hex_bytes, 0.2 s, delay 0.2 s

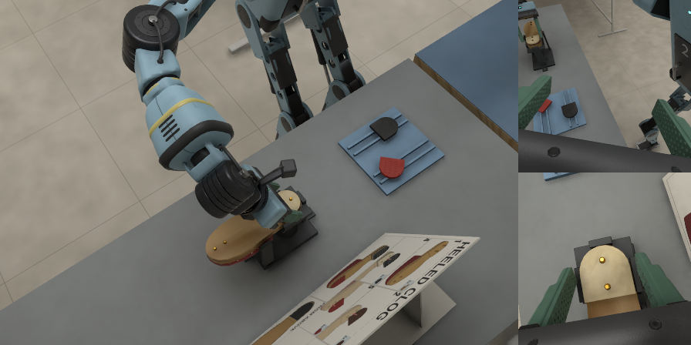R -14 889 436, 43 85 30, 57 0 -82, 65. L 362 685 849, -87 43 -23, -13 25 96, 110. Camera 1026, -6 87 49, 100 7 0

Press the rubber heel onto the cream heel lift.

9317E87827857FF8C56938007FF800800800800000
